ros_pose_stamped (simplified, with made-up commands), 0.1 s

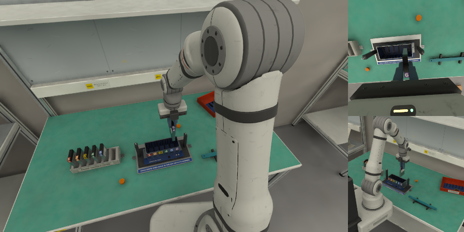R 473 129 218, 0 1 -100, 19 -98 -1, 13. Base. Camera 3 145 775, 68 -3 -73, -5 -100 0
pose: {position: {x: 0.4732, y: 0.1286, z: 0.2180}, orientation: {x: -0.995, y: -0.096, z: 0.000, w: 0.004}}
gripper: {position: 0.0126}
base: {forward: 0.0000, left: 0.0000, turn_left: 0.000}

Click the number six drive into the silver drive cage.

pose: {position: {x: 0.4764, y: 0.1138, z: 0.1856}, orientation: {x: -0.995, y: -0.096, z: 0.000, w: 0.001}}
gripper: {position: 0.0000}
base: {forward: -0.0002, left: 0.0000, turn_left: 0.000}
